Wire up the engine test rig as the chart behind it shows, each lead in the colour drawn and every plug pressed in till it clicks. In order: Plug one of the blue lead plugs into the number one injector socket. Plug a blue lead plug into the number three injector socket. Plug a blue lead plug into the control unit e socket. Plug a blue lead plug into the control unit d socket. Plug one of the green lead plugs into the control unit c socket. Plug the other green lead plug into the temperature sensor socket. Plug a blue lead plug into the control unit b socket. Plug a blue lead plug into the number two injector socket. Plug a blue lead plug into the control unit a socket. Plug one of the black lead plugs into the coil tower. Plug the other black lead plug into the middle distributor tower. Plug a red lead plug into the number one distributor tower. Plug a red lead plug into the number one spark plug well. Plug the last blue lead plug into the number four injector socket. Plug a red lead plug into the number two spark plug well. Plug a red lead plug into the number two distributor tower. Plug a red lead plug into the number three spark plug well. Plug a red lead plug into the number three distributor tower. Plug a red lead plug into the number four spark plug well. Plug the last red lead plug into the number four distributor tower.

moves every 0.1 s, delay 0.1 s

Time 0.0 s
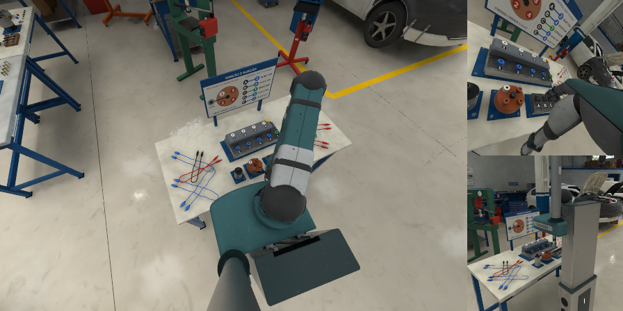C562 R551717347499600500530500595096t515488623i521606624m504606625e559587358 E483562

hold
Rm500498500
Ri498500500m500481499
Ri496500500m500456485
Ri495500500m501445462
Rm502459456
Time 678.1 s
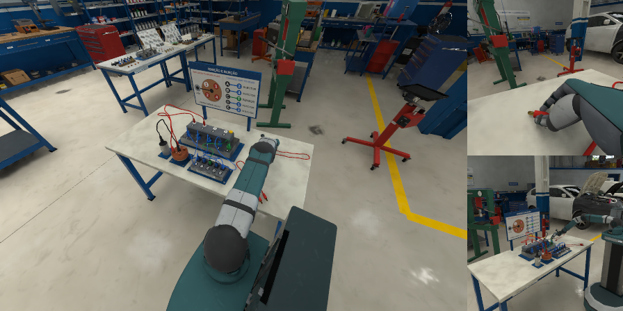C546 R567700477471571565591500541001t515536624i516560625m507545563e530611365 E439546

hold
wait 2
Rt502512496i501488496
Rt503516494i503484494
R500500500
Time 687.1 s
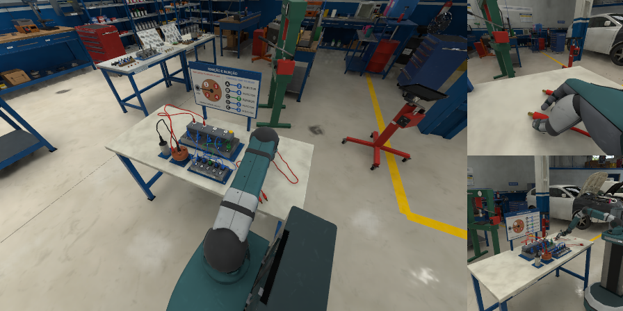C546 R559699458471575559590501544013t515527625i515567625m506544574e529591362 E439546

hold
R500502499500500499500
Rt499500500
hold
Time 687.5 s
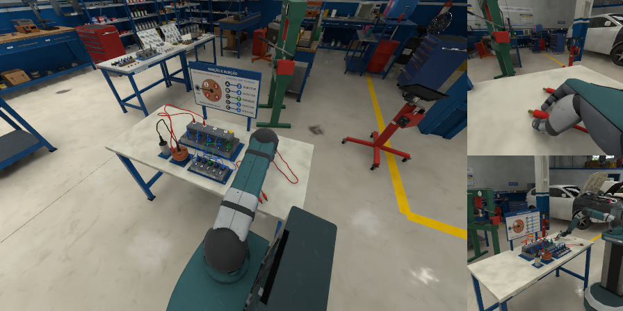C546 R559700459471575560590500544013t517527625i515567625m506544574e529593363 E439546

R500501500500500500500t498505500i500496501
hold
Rt499506500i500495500
Rt499506499i500492499
Rt499506500
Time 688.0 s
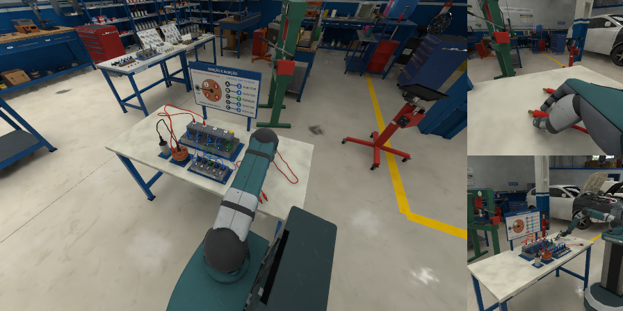C546 R559700459471575560590500544006t516532625i515563626m506544574e529593363 E439546

Rt499503500i500498500
Rt499506498i501494498
Rt500511496i502488496m500500497
Rt501516494i503484494
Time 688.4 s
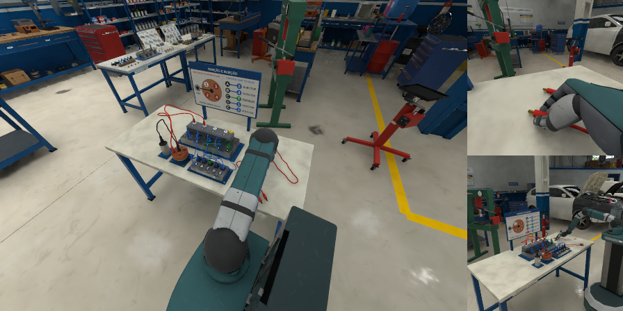C546 R559700459471575560590500544003t516534625i516560626m506544574e529593363 E439546

Rm500500497
Rt500516494i502484494m500500497
Ri502484494m500500497
Rm500500497
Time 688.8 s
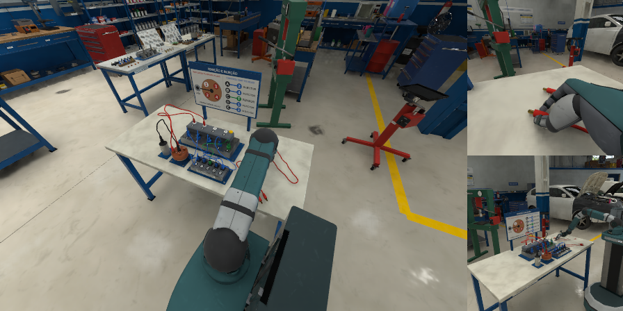C546 R559700459471575560590500544002t517535624i516559625m506544570e529593363 E439546

hold
Rm500500497
hold
hold
Rm500500497
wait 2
